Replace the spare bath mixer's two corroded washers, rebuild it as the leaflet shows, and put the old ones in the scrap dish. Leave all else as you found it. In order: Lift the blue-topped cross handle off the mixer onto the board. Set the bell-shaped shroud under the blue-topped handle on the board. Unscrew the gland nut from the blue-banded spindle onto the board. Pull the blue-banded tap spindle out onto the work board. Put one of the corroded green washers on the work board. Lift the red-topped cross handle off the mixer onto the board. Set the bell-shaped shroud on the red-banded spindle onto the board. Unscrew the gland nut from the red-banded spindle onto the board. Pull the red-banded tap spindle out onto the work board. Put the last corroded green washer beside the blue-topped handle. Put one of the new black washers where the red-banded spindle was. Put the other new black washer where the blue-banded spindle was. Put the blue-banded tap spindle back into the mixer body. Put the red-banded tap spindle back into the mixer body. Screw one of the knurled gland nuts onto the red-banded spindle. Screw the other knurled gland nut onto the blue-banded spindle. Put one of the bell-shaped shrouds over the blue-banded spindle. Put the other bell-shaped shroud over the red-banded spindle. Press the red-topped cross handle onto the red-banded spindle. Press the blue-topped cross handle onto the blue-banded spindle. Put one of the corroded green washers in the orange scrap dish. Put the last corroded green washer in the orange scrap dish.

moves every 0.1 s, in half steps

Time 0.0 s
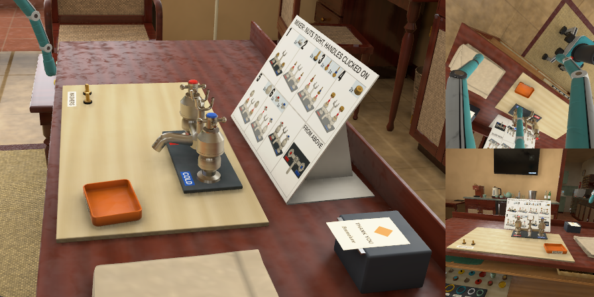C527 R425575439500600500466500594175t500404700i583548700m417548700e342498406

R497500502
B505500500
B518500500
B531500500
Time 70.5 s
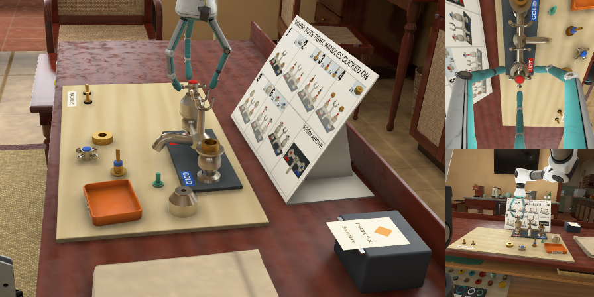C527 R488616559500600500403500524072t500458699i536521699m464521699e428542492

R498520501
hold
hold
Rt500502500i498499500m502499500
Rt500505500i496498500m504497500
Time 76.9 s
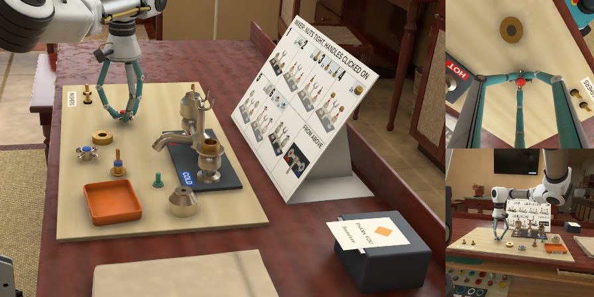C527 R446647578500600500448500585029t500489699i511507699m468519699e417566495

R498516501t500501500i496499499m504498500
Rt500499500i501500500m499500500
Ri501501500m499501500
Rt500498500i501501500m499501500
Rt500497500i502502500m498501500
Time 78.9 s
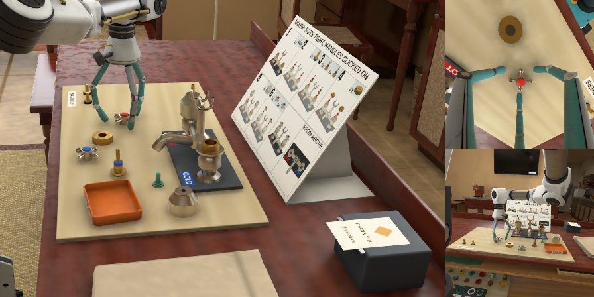C527 R446647578500600500448500585076t500458699i536521700m458524700e416566494

R515418494499494498500i497498500m504498500
R532400487499488498500m504498500
R556396475500482500500m504498500
R572402466500482500500m504498500
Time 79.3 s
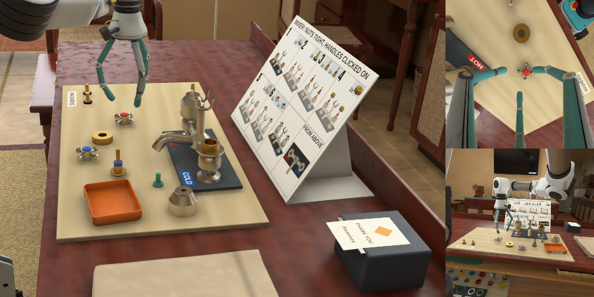C527 R452631576501600500443500582069t500460699i534519700m463522700e421559492

R586410462500482500500t500502500i497498500
R593416459500482500500t500507499i491495498m508495498
R599426457498482501500t500501500i499500500m501499500
R603434455498482501500t500498500i503502500m500500501
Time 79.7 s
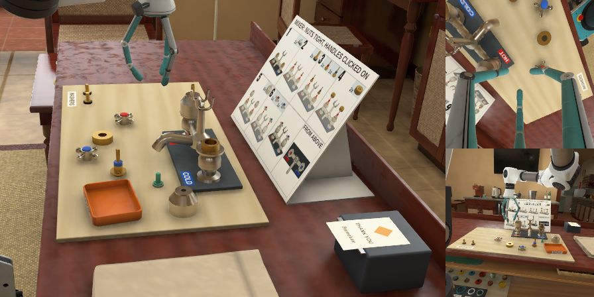C527 R468615569500600500434500575056t500465699i528516699m469518698e425549490

R601452456500482500500t500496501m498501501
R593474459499482498500
R567502470499482498500
R542522483499482498500
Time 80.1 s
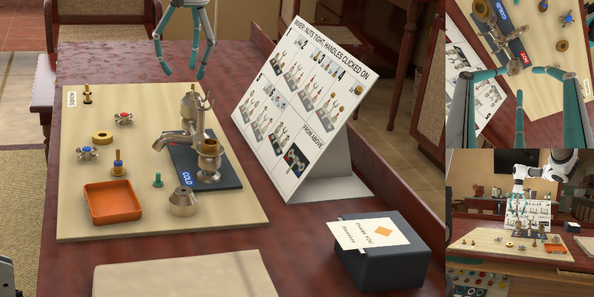C527 R485609561499600500426499567065t500461700i533519699m467519700e428542493

R517524493500488497500
R503514498
hold
R496502501
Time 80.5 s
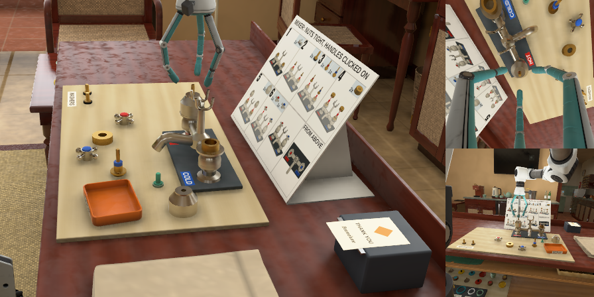C527 R488613560500600500422500563065t500461700i533519699m467519700e428542493

hold
hold
hold
R498526501
R498554501
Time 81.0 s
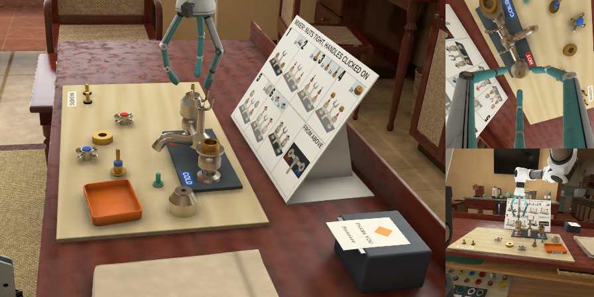C527 R488615560500600500422500563065t500461700i533519699m467519700e428543493

R498576501
R498576501
R496564501
R496546501
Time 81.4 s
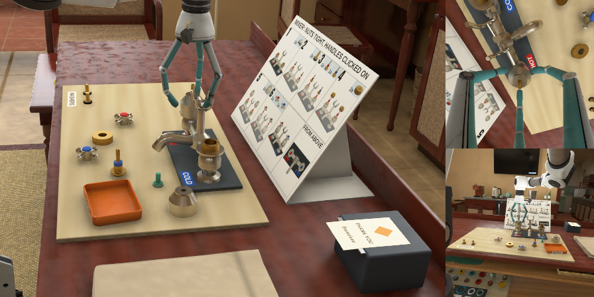C527 R488628560500600500422500563065t500461700i533519699m467519700e426548495

R498524501
hold
hold
Rt500503500i498499500m503499500
Rt500505500i496498500m504498500
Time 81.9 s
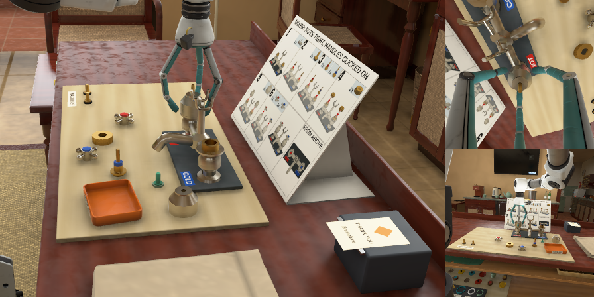C527 R488630560500600500422500563062t500463700i533519699m468519700e426549495

Rt500505500m504498500
Rt500505500i496498500m504497500
Rt500505500i496498500m504497500
Rt500505500i496497500m504497500
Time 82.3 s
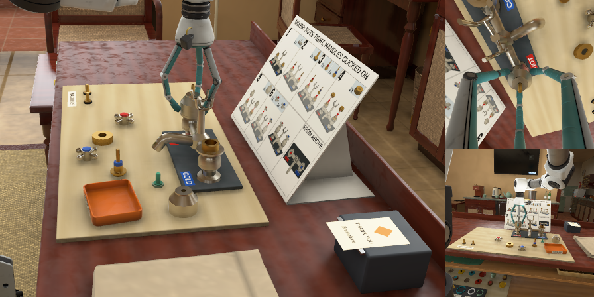C527 R488630560500600500422500563051t500469700i528517699m473516700e426549495

Rt500501500i501500500m505498500
Rt500503499i497498499m504498499
Rt500508498i491495498m509495498
Rt500512497i484491496m513492496
Rt500512497m514492496
hold
Rm514492496
hold
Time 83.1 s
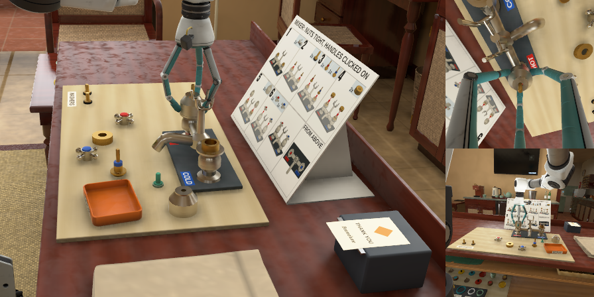C527 R488630560500600500422500563049t500470699i528516699m474515699e426549495

Rt500510498
hold
R496498501
R496484501
R496468501
R498454501
R497446502
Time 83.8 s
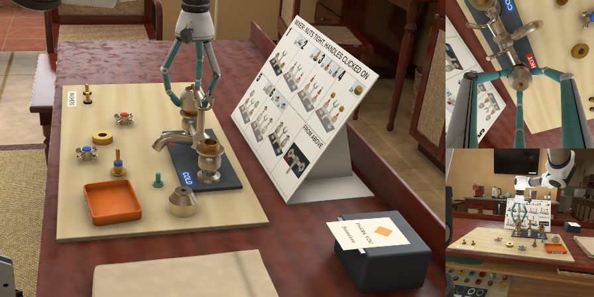C527 R488625560500600500423500563049t500470699i528516699m474515699e427547494

R497430502
R495418503498502501500e509474499
R483428517498514501500e506482505
R469452536500526500500
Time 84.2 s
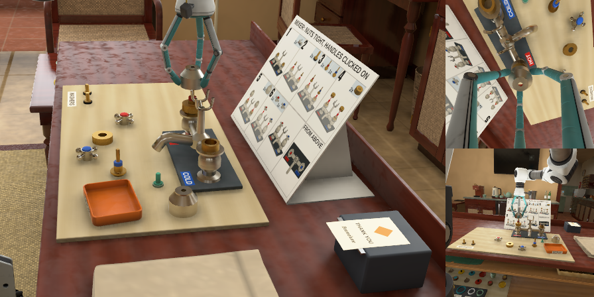C527 R487612561500600500424500565049t500470699i528516699m474515699e428543493

R447490564500536500500
R431518583500540500500
R421542593498540501500
R421554593500540500500
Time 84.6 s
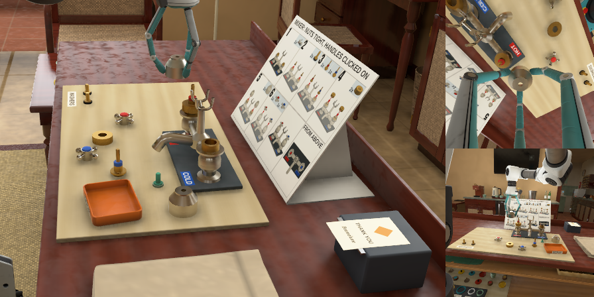C527 R477613574500600500441500581049t500470699i528516699m474515699e427547499

R424564590500540500500
R428572585500540500500
R430580581500538500500
R434586576500538500500
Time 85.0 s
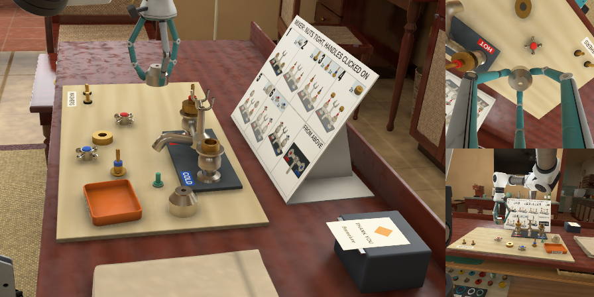C527 R464626589500600499463501593049t500470699i528516699m474515699e424555510

R444590566502540499500
R455590554502540499500
R469580536502540499500
R481566521502538499500
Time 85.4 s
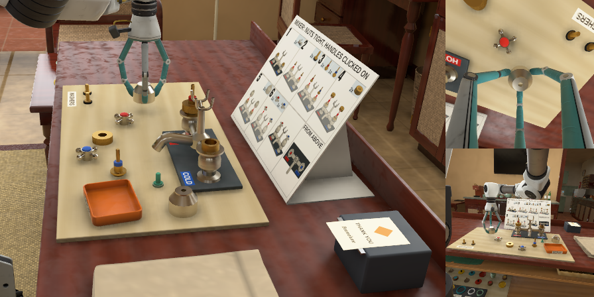C527 R455642599500600500487500599049t500470699i528516699m474515699e418563518

R491546509500526500500
R495530503t500508498i488494497m510494497
Rt500503499i496498499m504498499
Rt500499500i501500500m499500500
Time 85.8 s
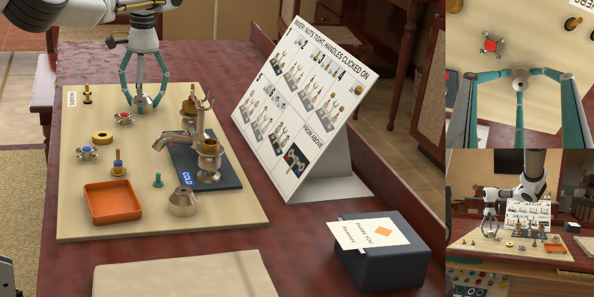C527 R454649601500600500499500600049t500470699i528517699m474515699e416565520

Rt500499500i501500500m499501500
R497502500t500498500i502501500m499501500
Rt500498500i502501500m498501500
Rt500494500i505503500m495503500
Rt500494500i504502500m495503500
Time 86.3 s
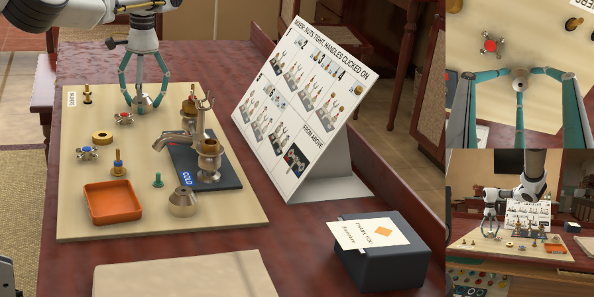C527 R454649600500600500498500600059t500465699i532519699m469518700e416565520

hold
Rm498501500
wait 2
R498488501
R498472501
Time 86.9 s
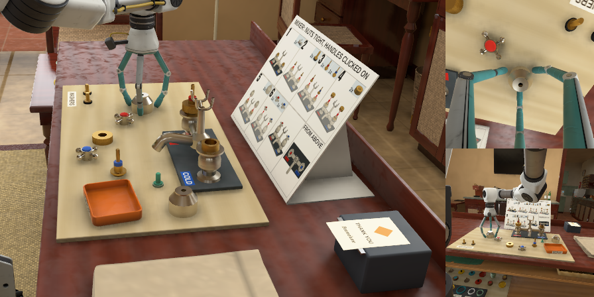C527 R454648600500600500498500600064t500462699i533520699m467519699e416565520

R498450501
R500434497500502500500t500502500i498499500m502499500
R510416486500510500500t500504500i496498500m504498500
R524408471500518500500
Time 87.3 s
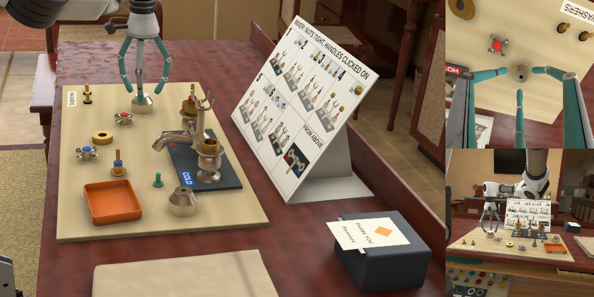C527 R455637600500600500500500600061t500463699i532519699m468518700e419562518

R539412451500522500500t500502500i497498500m503498500
R550420435500524500500t500506499i492495498m509495498
R559430424500524500500t500501500i498499500m502499500
R563438419500524500500t500505500i494496499m507496499
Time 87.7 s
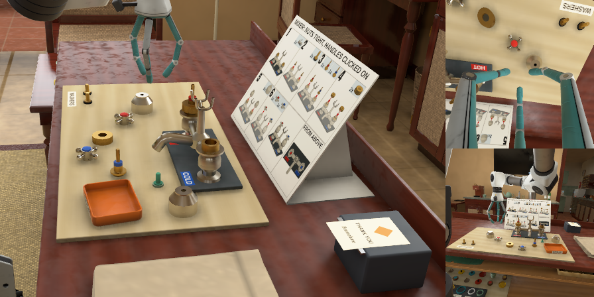C527 R464622589500600500515500599047t500469698i525515698m475514698e423556509

R566444417500524500500t500498501i504502501m496502501
R568452416498524501500
R569458414498526501500
R569468414498526501500
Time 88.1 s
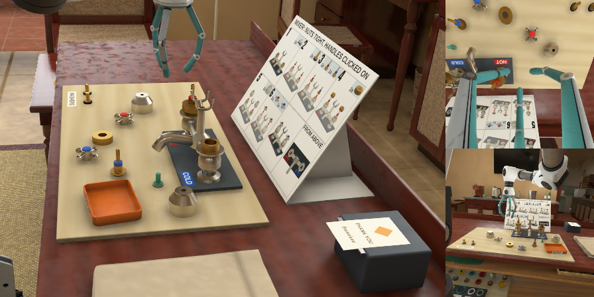C527 R476613574500600500529500596053t500467699i529516699m472516699e426550500

R562484422499524498500
R552498434499524498500
R533512457499524498500
R517518476499524498500
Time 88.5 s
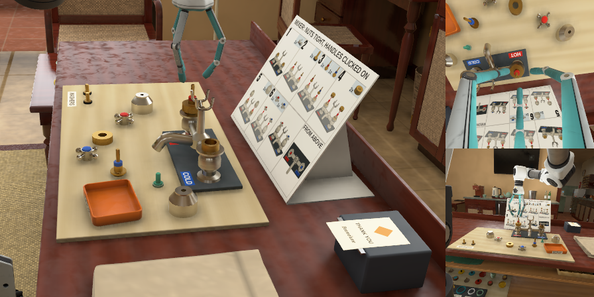C527 R487611561500600500544500590053t500467699i529517699m472516699e427547495

R506516491499516498500
hold
hold
hold
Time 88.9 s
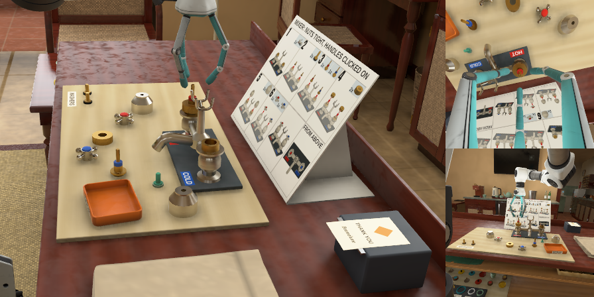C527 R488613560500600500550500586053t500467699i529517699m472516699e426548495

R497524502
R497548502
R496566501
R497568502
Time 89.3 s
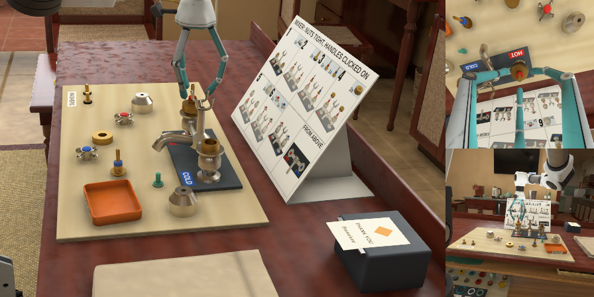C527 R488621560500600500550500586053t500467699i529517699m472516699e425550496

R496556501e488526511
R497540502
hold
hold
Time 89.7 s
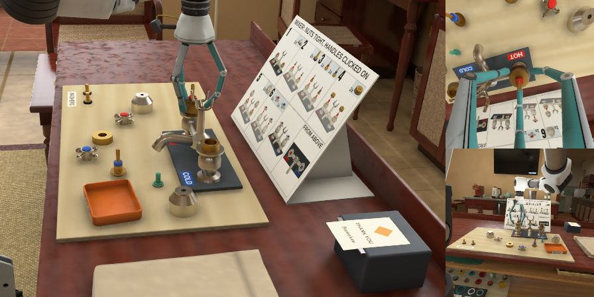C527 R488628560500600500550500587053t500467699i529517699m472516699e424554497

R498502501
Rt500503500i498499500m502499500
Rt500505500i496498500m504498500
Rt500505500
Rt500505500i496498500m504498500
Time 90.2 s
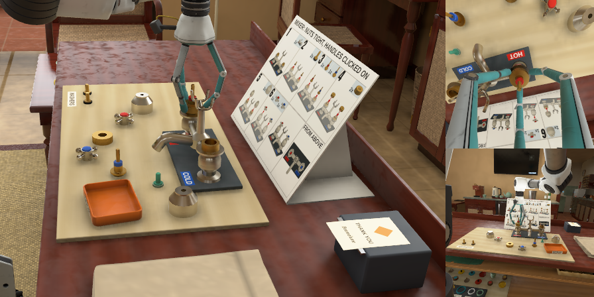C527 R488628560500600500550500587046t500471700i526515699m475515699e424554497

Rt500500499i496498500m504498500
Rt500499500m504497500
Ri496498500m499500500
Rt500506499i495497499m506496498
Rt500512497i489493496m513493496
Rt500516496i483490494m519489494
hold
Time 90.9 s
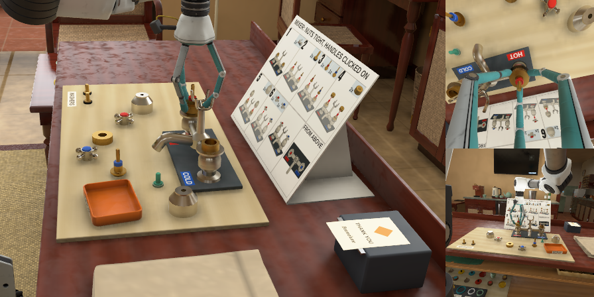C527 R488628560500600500550500587040t500473699i522513699m477514699e424554497

hold
R498498501500456500500t500513497
R498498501500410500500
R498498501500380500500
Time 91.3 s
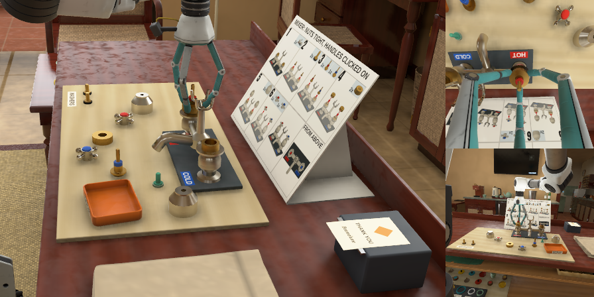C527 R488628560500600500519500598040t500473699i522513699m477513699e424553497

R498498501500372500500
R498500501500370500500
R498500501500370500500
R498498501500370500500
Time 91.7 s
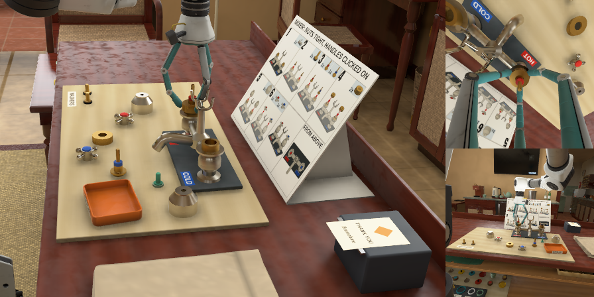C527 R488628560500600500443500582040t500473699i522513699m477513699e425551496

R498500501500370500500
R498500501500370500500
R498500501500370500500
R498500504500370500500
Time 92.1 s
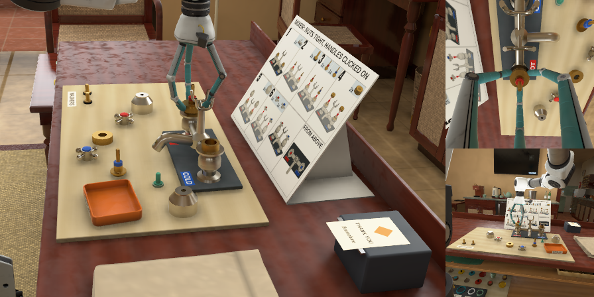C527 R488628560500600500403500526040t500473699i522513699m477513699e426548495

R498500504500370500500
R498500504500370500500
R497500502500370500500m517491495
R497500502500370500500
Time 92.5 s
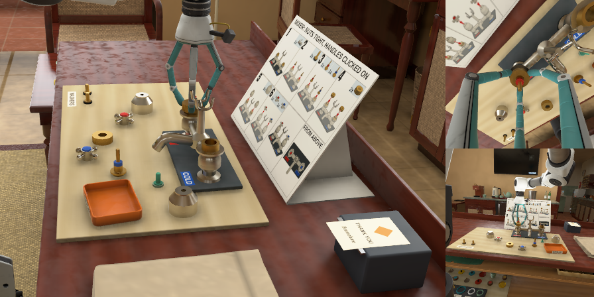C527 R488628560500600500415500448040t500473699i522514699m477514699e427546495

R497500502500370500500
R497500502500370500500
R497500502500370500500e500498500
R497500502500370500500
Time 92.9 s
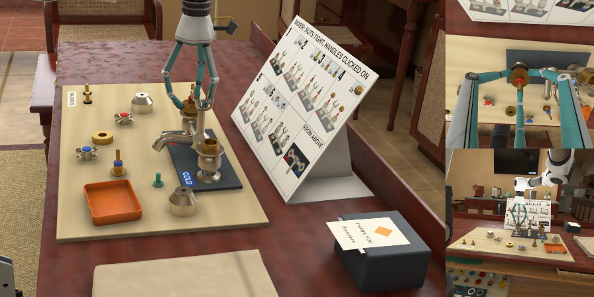C527 R488628560500600500488500401040t500473699i522514699m477514699e428544495

R497500502500370500500
R497500502500370500500
R497500502500370500500
R496500501500370500500
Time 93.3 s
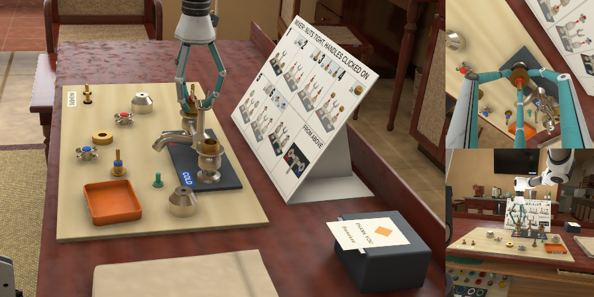C527 R488628560500600500563500423040t500474699i522514699m477514699e428543495

R496500501500370500500
R496500501500370500500
R498500501500370500500
R498500501500370500500
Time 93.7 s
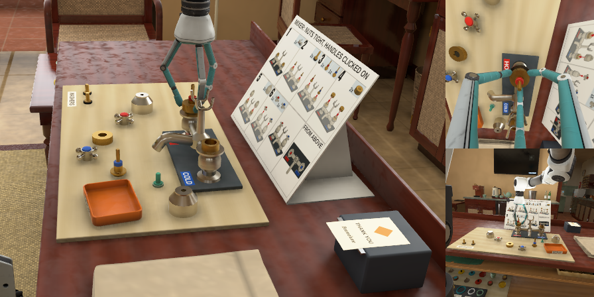C527 R488628560500600500600500492040t500473699i522513699m477514699e429541494

R498500501500378500500
R498500501500416500500
R498500501500458500500
Ri483491495m518490494
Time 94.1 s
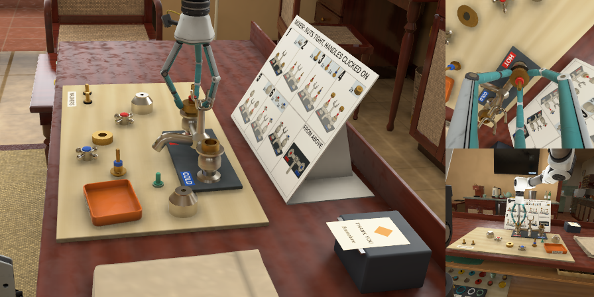C527 R488628560500600500592500539040t500473699i522513699m477514699e429540494

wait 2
Rt500509498i487493496m514492496
R498502501500508500500t500503499i496498499m505497499
R498502501500546500500t500499500i501500500m499500500
R496502501500590500500t500499500i501501500m499501500
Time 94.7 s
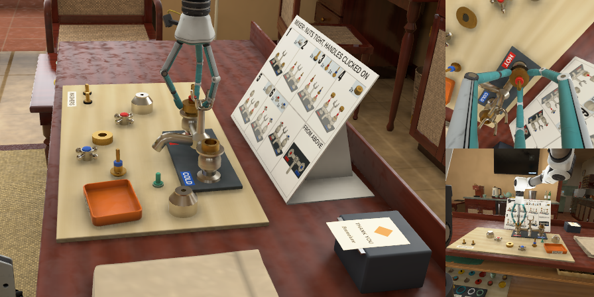C527 R488628560500600500593500536042t500472699i523513699m477514699e429541495

R496500501500620500500t500499500i501502500m498501500
R496500501500630500500t500498500i502502500m498500500
R497500500500634500500t500497500i502502500m498500500
R497500500500634500500t500499500e496514501
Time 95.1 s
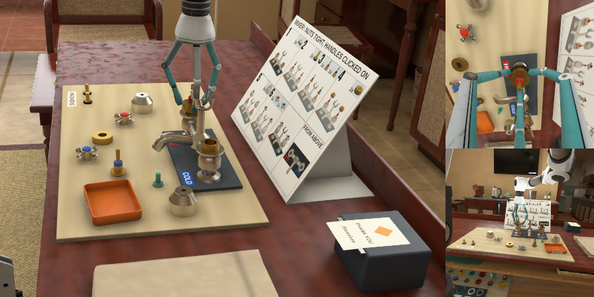C527 R488628560500600500590500456048t500469699i525515699m474516700e429542494

R497500500500634500500t500499500i502501500m498501500
R496502501499634498500
R497500502499634498500t500499500i502500500
R497500502499634498500
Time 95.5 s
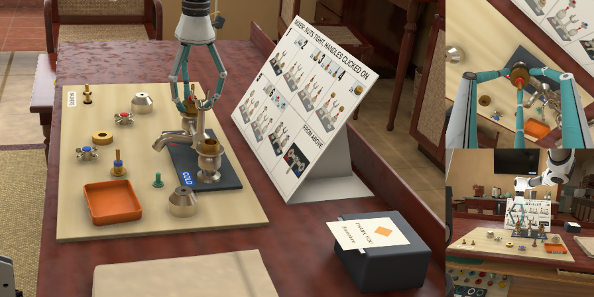C527 R488628560500600500528500404051t500469699i527516699m472517700e428544494

R498500501500634500500
R498500501500634500500
R498500501500634500500
R497502502499634498500
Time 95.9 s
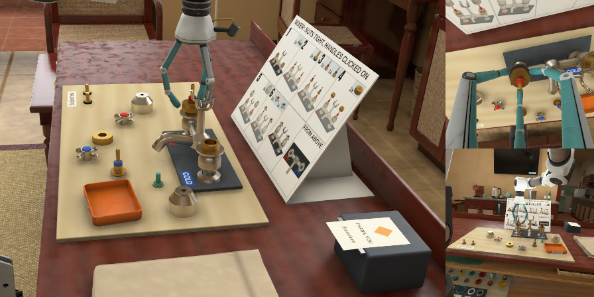C527 R488628561500600500448500415051t500468699i527514699m472517700e428545495

R496502498499634498500i501503501
R496500501502634499500e494516502
R497500500500634500500
R496502501500634500500
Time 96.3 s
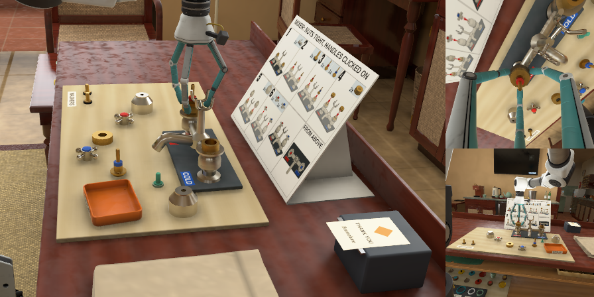C527 R488628560500600500402500481052t500468699i528516700m472517700e426547495

R498500501499634498500
R497500502500634500500
R498500501500634500500
R498500501500626500500t500502501i497498500m502498500
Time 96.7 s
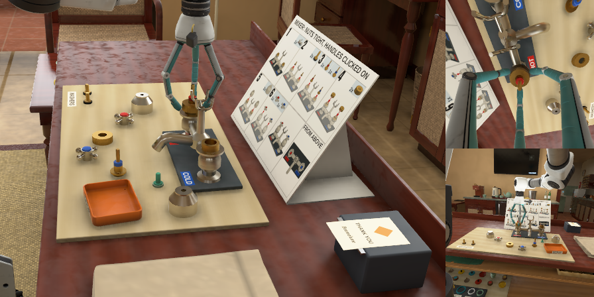C527 R488628560500600500420500560052t500468699i528516700m472517700e426549496

R498500501499588498500t500504501i495497500m504497500
Rt500504500m504497500
R496500501500512500500t500506500i495497500m504497500
Rt500501500i499500500m504498500
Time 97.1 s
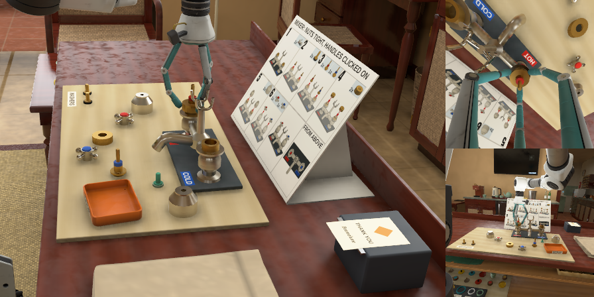C527 R488628560500600500449500586044t500471700i525514700m476514700e425550496

Rt500501500i498499500m501500500
Rt500506498i492495497m508496498
Rt500512497i485492496m513493496
R498500501500492500500t500516495i481489493m519489493
R498500501500454500500m518490494
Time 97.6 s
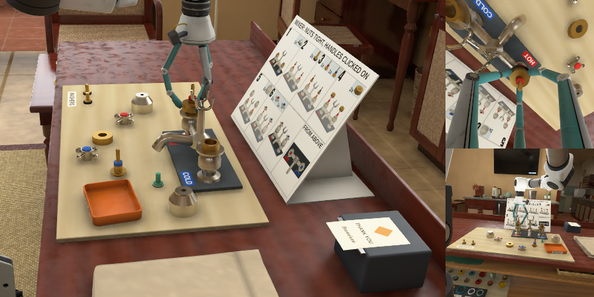C527 R488628560500600500446500584040t500473699i523513699m477513699e425550496

R497500502500410500500t500514496i482489494
R497498502499380498500
R497498502499370498500m518491494
R497498502500366500500
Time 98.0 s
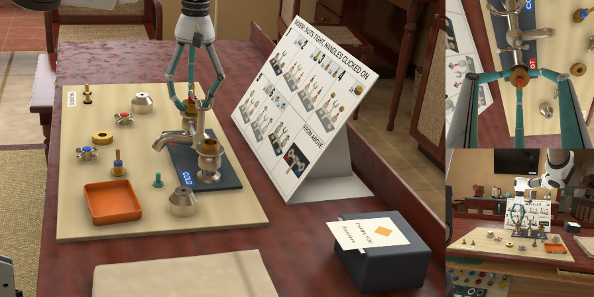C527 R488628560500600500404500528040t500473699i523513699m477512699e426548495

R498498501500366500500e503494500
R498498501500366500500
R497500502500366500500
R497500502500366500500
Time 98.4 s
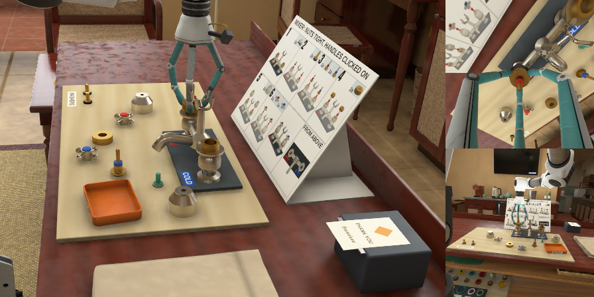C527 R488628560500600500415500448040t500474699i523513699m477513699e427547495

R497498502500366500500
R497500502502366499500
R497500502502366499500
R497500502502366499500
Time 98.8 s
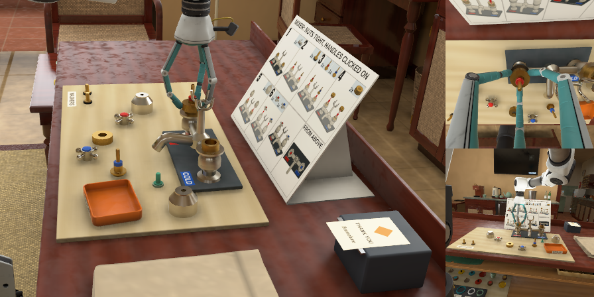C527 R488628560500600500481500402040t500474699i523514699m477513699e427545495

R497500502500366500500
R497500502500364500500
R497500502500364500500
R498500501500366500500
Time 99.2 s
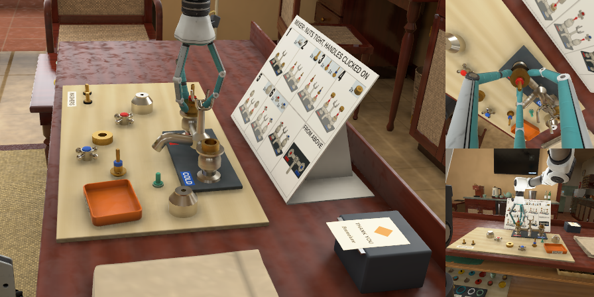C527 R488628560500600500560500420040t500474699i523514699m477513699e428543495

R498500501500366500500
R498500501500366500500t500512497i483487494m519491494
R498500501500366500500
R497500502500366500500
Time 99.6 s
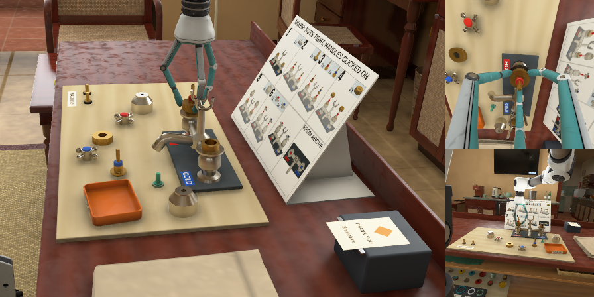C527 R488628560500600500600500491040t500474699i522513699m476513699e429541494

R497500502500374500500
R497500502500412500500
R498500501500456500500
Rt500513497i483489494m520492494
